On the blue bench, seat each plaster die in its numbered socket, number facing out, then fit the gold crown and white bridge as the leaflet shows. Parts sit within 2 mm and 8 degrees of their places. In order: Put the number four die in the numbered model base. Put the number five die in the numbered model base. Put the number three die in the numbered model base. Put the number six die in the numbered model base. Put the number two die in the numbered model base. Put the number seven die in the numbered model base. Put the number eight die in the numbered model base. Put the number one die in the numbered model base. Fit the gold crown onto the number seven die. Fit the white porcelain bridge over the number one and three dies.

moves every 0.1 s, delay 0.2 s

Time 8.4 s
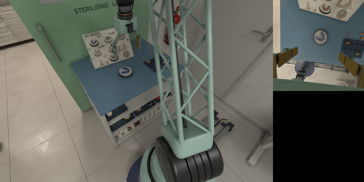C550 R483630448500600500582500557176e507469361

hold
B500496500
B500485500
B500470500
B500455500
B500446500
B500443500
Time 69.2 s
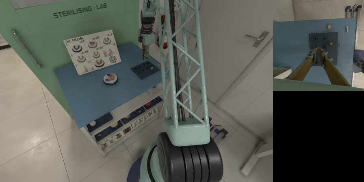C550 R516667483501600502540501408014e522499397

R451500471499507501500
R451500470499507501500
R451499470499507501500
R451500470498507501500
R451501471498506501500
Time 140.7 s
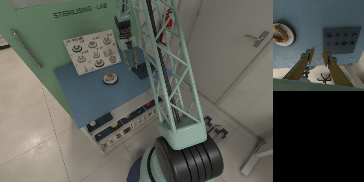C550 R493667454516597482592491537042e498498392

R558505507507526501500
R559504507506526501500
R558504507506526500500
R557504508506526500500
R557505508506526500500
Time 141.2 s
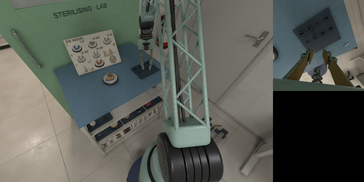C550 R524669458506599487599493490042e522495393

R559505508506525500500
R558505507506525499500
R554505507506524499500
R547508506505521499500
R536512505504516499500
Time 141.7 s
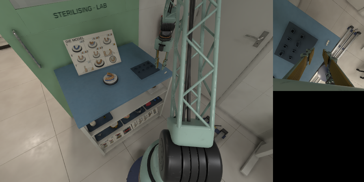C550 R553672461500600495584497446042e543495393

R523516503502510499500
R511517502501505499500
R504516501
R500511500
R499506500
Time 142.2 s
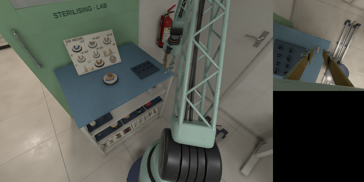C550 R567679463499600499571500429042e555499394

R499502500501500499500
hold
hold
R499504500500500500480
R499507500
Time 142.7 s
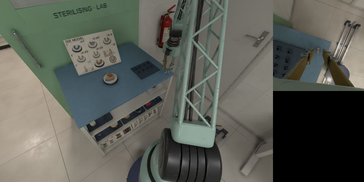C550 R567681463500600500571500429042e555500396

R499510500
R500510500
R500509500
R500507500
R500504500
